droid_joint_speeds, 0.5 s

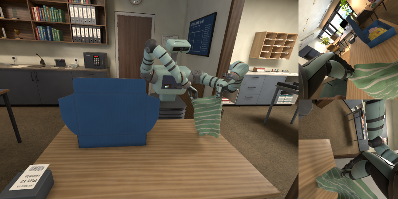R joints 147 36 -122 120 27 -5 70, 396 89 214, 45 12 -89, -26 97 0, 0, tips 13 32 105, 19 41 105, 6 37 105. L joints 80 48 -26 81 121 -100 11, 590 131 317, 7 -16 -98, -43 89 -17, 0, tips 11 -35 105, 18 -41 105, 4 -39 106. Torso joints 210. Base. Camera 1302 -373 566, -93 14 -35, 13 99 5

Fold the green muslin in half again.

[0.26, -0.19, -0.11, -0.29, 0.14, 0.63, 0.18, 1.00, 0.000, 0.000, 0.000, 0.000, 0.000, 0.000, 0.000, 0.000, 0.000, 0.04, -0.07, -0.01, -0.35, 0.38, -0.30, -0.37, 1.00, 0.000, 0.000, 0.000, 0.000, 0.000, 0.000, 0.000, 0.000, 0.000, 0.000, 0.000, 0.000, 0.000]
